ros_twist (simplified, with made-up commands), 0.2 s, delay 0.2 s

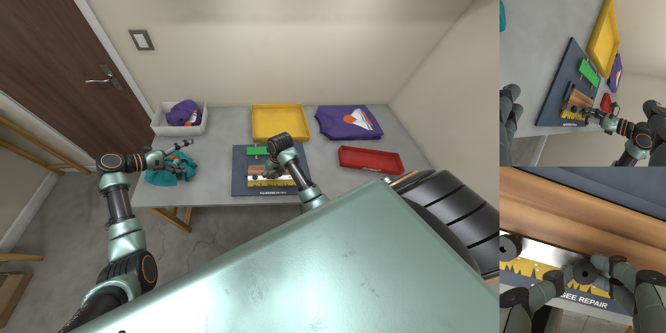R 421 -290 860, 0 0 -100, -4 -100 0, 16, tips 0 -16 145, 12 16 146, -12 16 146. L 578 39 1008, 17 -85 -50, 10 -49 86, 126, tips 0 75 145, 12 -74 147, -12 -74 147. Base. Camera 117 -29 1554, 48 -23 -85, -42 -91 0

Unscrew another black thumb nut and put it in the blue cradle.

right_twist: {linear: {x: -0.001, y: -0.002, z: -0.004}, angular: {x: 0.00, y: 0.01, z: 2.14}}
right_gripper: {position: 0.001}
right_thumb: {thumb_x: 0.000, thumb_y: 0.000, thumb_z: 0.000}
right_index: {index_x: 0.000, index_y: 0.000, index_z: 0.000}
right_middle: {middle_x: 0.000, middle_y: 0.000, middle_z: 0.000}
left_twist: {linear: {x: 0.000, y: 0.000, z: 0.000}, angular: {x: 0.00, y: 0.00, z: 0.00}}
left_gripper: {position: 0.126}
left_thumb: {thumb_x: 0.000, thumb_y: 0.000, thumb_z: 0.000}
left_index: {index_x: 0.000, index_y: 0.000, index_z: 0.000}
left_middle: {middle_x: 0.000, middle_y: 0.000, middle_z: 0.000}
cmd_vel: {linear: {x: 0.000, y: 0.000}, angular: {z: 0.00}}
